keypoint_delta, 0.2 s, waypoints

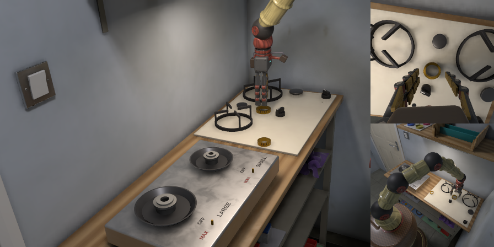R 257 627 1485, 0 100 0, 37 0 93, 74. Base. Camera 699, -4 43 90, 100 10 0

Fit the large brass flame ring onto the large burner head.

R499511500501500499501499499 B500500500
